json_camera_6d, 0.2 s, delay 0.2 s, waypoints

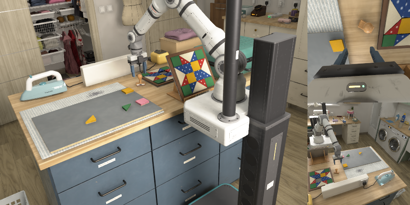R -88 -177 1676, 9 89 45, 82 -32 47, 69. Base. Camera 683, -8 -89 -45
{"arm": {"position": [-0.088, -0.177, 1.676], "rotation": [-0.565, -0.327, 0.758, 0.821, -0.317, 0.475], "gripper": 0.069}, "base": [0.000, 0.000, 0.000]}

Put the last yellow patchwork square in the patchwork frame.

{"arm": {"position": [-0.154, -0.116, 1.647], "rotation": [-0.547, -0.335, 0.767, 0.833, -0.301, 0.463], "gripper": 0.069}, "base": [0.000, 0.000, 0.000]}
